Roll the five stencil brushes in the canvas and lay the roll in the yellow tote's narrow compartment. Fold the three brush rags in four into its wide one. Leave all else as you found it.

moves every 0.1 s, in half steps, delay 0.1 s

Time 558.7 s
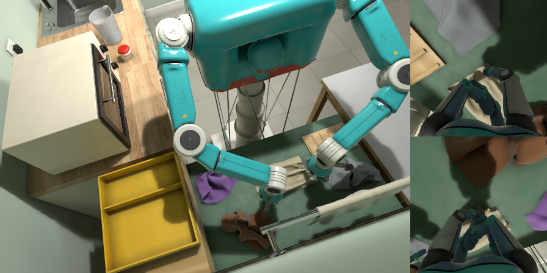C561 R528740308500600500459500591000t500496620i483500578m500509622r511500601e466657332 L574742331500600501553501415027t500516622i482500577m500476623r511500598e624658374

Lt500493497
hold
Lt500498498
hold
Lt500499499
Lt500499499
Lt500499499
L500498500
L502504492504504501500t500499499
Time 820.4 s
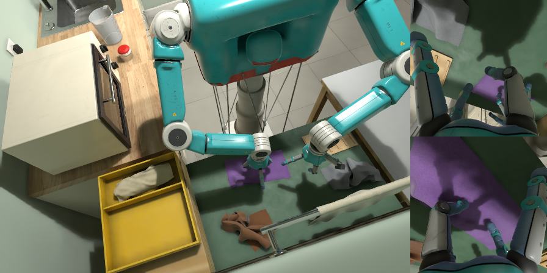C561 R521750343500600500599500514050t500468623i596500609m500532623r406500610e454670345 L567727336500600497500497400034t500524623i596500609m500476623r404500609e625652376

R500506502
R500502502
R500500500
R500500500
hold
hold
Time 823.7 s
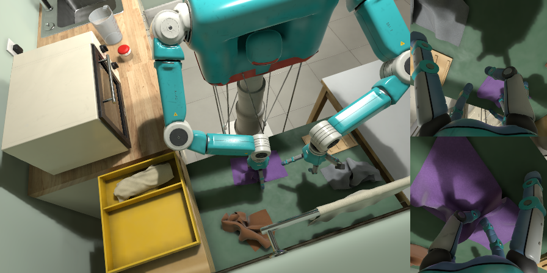C561 R521751343500600500599500514001t500495622i589500614m500509622r411500614e454670346 L567727336500600497500497400034t500524623i596500609m500476623r404500609e625652376

Ri494500504
Ri494500504
Ri494500503r504500503
Ri495500503r505500503
hold
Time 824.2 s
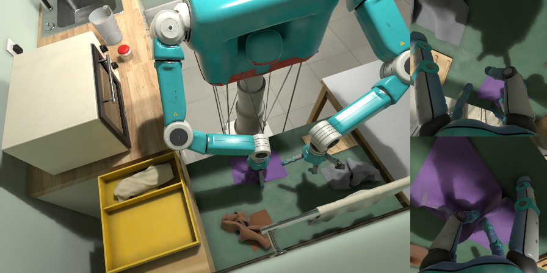C561 R521751343500600500599500514001t500495622i581500620m500509622r417500619e454670346 L567727336500600497500497400034t500524623i596500609m500476623r404500609e625652376

Ri496500502r501500500
Ri497500501r501500500
Rr501500500
Ri498500501r503500501
Rr503500502
Rr504500502
Rr503500501
Ri499500500r501500500
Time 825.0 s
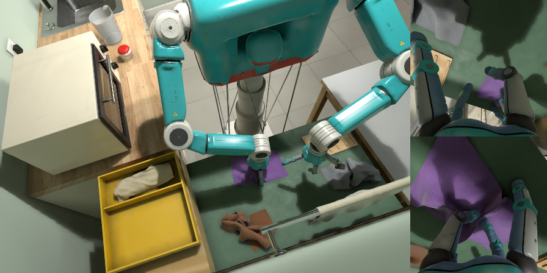C561 R521751343500600500599500514001t500495622i575500622m500509622r425500622e454670346 L567727336500600497500497400034t500524623i596500609m500476623r404500609e625652376

Rr501500500
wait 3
R500498502t500512492i502500499m500483489r498500499
R500496502t500517487m500475482
R500494502t500518487i501500500
R500492500m500475482r500500501
Rr501500500
Ri499500500
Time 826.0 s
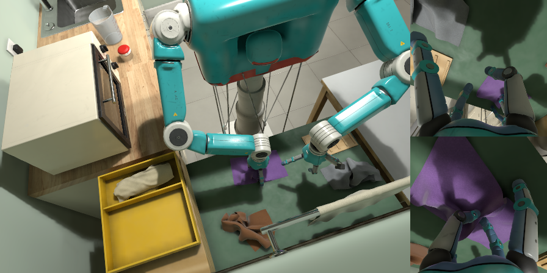C561 R521751343500600500599500514000t500495622i576500622m500508622r425500622e454670346 L567727336500600497500497400034t500524623i596500609m500476623r404500609e625652376

Rr501500500
Ri499500500
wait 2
R498492502
R498486502
R500482502
R500480502
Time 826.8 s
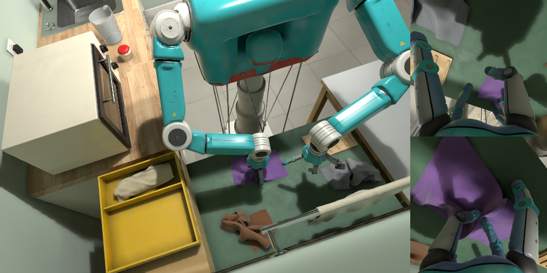C561 R521748343500600500599500514000t500495622i575500622m500508622r424500622e453669345 L567727336500600497500497400034t500524623i596500609m500476623r404500609e625652376

R500474502
R500470500
R500464500
R498458502
R500452502
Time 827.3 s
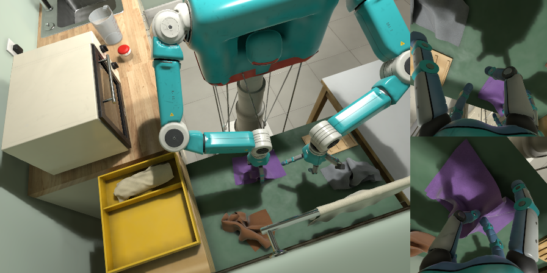C561 R521740343500600500599500514000t500495622i575500622m500508622r424500622e451666342 L567727336500600497500497400034t500524623i596500609m500476623r404500609e625652376

R500448502
R498448502
R498448500
R498448500
R498450502
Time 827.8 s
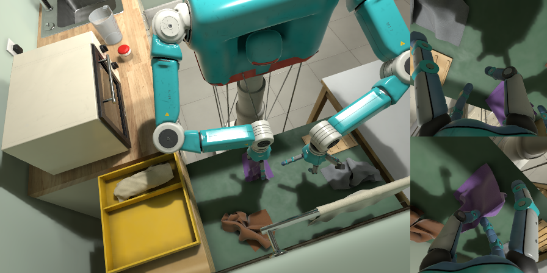C561 R521726343500600500599500514000t500495622i575500622m500508622r424500622e449661339 L567727336500600497500497400034t500524623i596500609m500476623r404500609e625652376

R500454502
R500460502
R498476502
R500490500
hold
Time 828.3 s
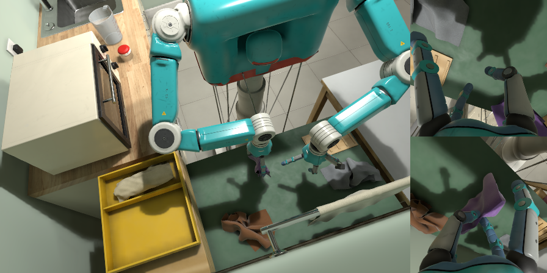C561 R520718343500600500599500514000t500495622i575500622m500508622r424500622e449657337 L567727336500600497500497400034t500524623i596500609m500476623r404500609e625652376

R500498502
hold
hold
hold
hold
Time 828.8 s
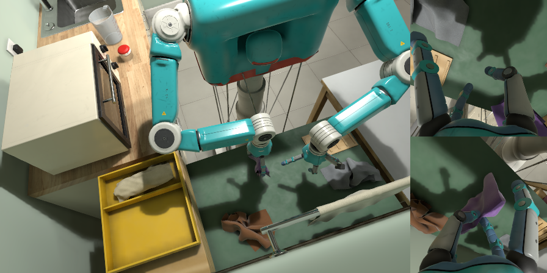C561 R520718343500600500599500514000t500495622i575500622m500508622r424500622e449657337 L567727336500600497500497400034t500524623i596500609m500476623r404500609e625652376

hold
hold
R500498502
hold
hold
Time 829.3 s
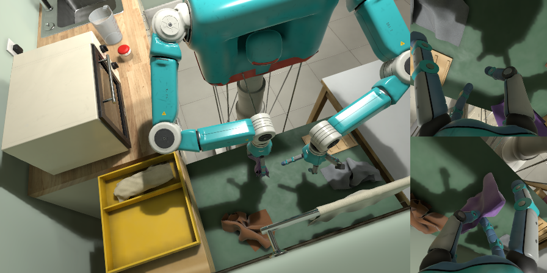C561 R521718343500600500599500514000t500495622i575500622m500508622r424500622e449658337 L567727336500600497500497400034t500524623i596500609m500476623r404500609e625652376

hold
hold
hold
R500492502e500490498 L500492502e498492498
R498480502e498480500 L500480500e498480498
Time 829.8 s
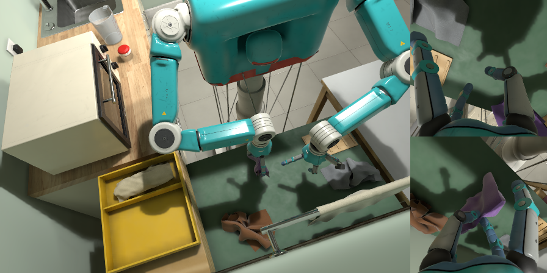C561 R521718343500600500599500514000t500495622i575500622m500508622r424500622e449657337 L567727336500600497500497400034t500524623i596500609m500476623r404500609e625651376

R498464502e498472504 L500464500e498468500
R500452502e498466504 L500452502e500460500
R500446502e500462502 L500446502e502456500
R500450502e498462502 L500450502e500458500
R500456502e500464504 L500456502e498462502
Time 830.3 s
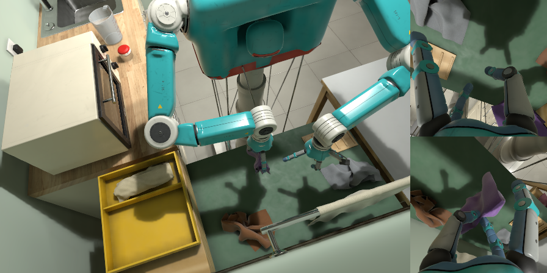C561 R520706343500600500599500514000t500495622i575500622m500508622r424500622e449647337 L567715336500600497500497400034t500524623i596500609m500476623r404500609e626640376

R500456502e500464504 L500456502e498462502
R500454500e500462502 L500456502e498460500
R500456500e500462502 L500456502e498460500
R500462502e500466504 L500462502e498464502
R500474502e498474508 L500474502e494472502
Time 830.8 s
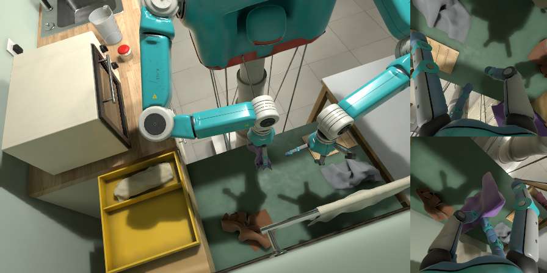C561 R521694343500600500599500514000t500495622i575500622m500508622r424500622e449637338 L567703336500600497500497400034t500524623i596500609m500476623r404500609e625629376

L498488502
hold
hold
hold
hold
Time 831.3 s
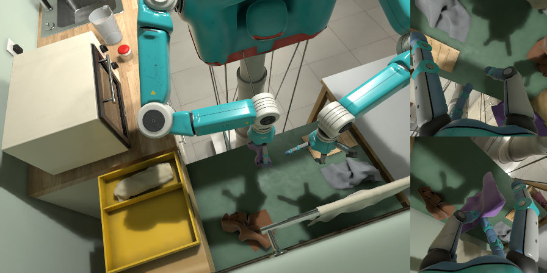C561 R521694343500600500599500514000t500495622i575500622m500508622r424500622e449635339 L567702336500600497500497400034t500524623i596500609m500476623r404500609e625627377

hold
hold
E491497
E468489
E436479
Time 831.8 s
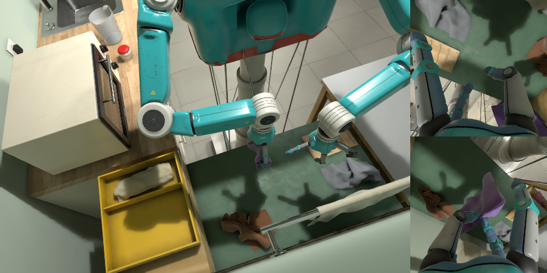C561 R521693343500600500599500514000t500495622i575500622m500508622r424500622e449635339 L567702336500600497500497400034t500524623i596500609m500476623r404500609e625627377

E406469
E388464
E387463
E405469
E438480
